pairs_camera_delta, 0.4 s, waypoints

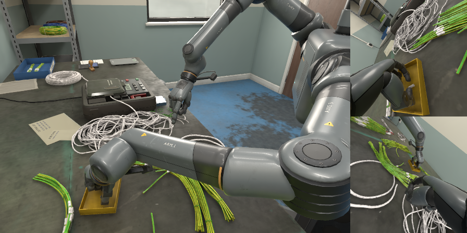R 22 -7 851, -6 89 46, -59 34 -73, 0, tips 35 77 94, 30 110 121, 6 41 65, -13 37 59. L -207 221 601, -20 90 38, 51 43 -75, 8, tips 17 -28 108, 25 -60 109, 6 -44 70, -13 -40 63. Camera 501, 2 -87 -49

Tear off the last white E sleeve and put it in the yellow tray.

R: position x=+0 y=+0 z=+0 rotation rx=+0.1 ry=+0.2 rz=-0.4 thumb thumb_x=+0 thumb_y=+0 thumb_z=+0 index index_x=+0 index_y=-1 index_z=+1 middle middle_x=+0 middle_y=+0 middle_z=+0 ring ring_x=+0 ring_y=+0 ring_z=+1 | L: position x=+0 y=-7 z=-4 rotation rx=+0.2 ry=+0.3 rz=+0.2 grip=-1 thumb thumb_x=+0 thumb_y=-2 thumb_z=+0 index index_x=+0 index_y=-2 index_z=+0 middle middle_x=+0 middle_y=+0 middle_z=+3 ring ring_x=+0 ring_y=+0 ring_z=+4
